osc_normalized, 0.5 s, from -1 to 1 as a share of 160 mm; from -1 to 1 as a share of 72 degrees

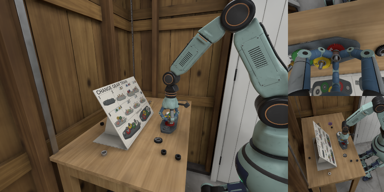R 376 -85 37, 0 1 -100, 63 78 0, 20, tips 0 -18 131, 16 8 131, -16 8 131. Base. Camera 274 620 404, 33 -90 -29, -94 -34 -2

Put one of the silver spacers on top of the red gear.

[-0.001, 0.000, -0.050, 0.000, 0.000, 0.000, 0.93, 0.000, -0.015, 0.008, 0.022, 0.014, 0.013, -0.017, 0.009, 0.015, 0.000, 0.000, 0.000]
